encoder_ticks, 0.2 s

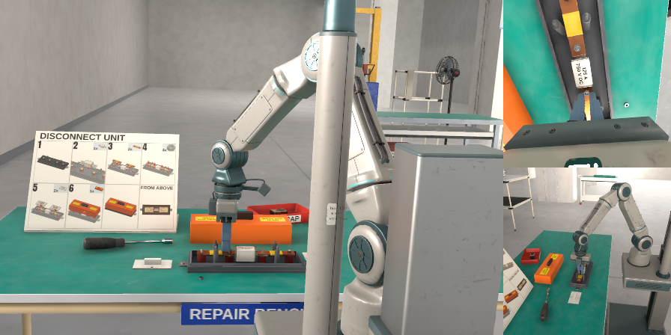R joints -21 25 16 112 -9 44 -41, 438 259 901, -1 1 -100, -99 12 1, 9. Torso joints 469. Base. Camera -860 358 1339, 98 -12 -18, -11 -99 4
1813,2330,2234,3325,1947,2552,1578,9,469,0,0,2048

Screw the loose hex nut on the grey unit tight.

1751,2324,2153,3324,1988,2547,1873,0,469,0,0,2048
